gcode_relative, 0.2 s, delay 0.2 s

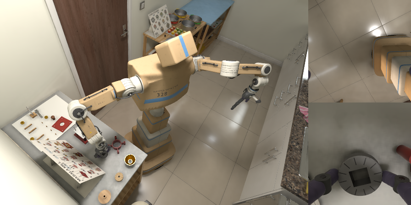R 132 -529 37, 0 -1 -100, -17 98 -1, 52, tips 0 -34 146, 0 35 146. L 385 414 403, 0 0 -100, 0 -100 0, 126, tips 0 75 146, 0 -74 147. Base. Camera 652 -552 1305, -48 38 -79, 50 86 10

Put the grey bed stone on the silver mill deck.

T1 G91 G1 X-37.4 Y-9.2 Z26.5 A0.3 B0.1 C-0.3 S37.1
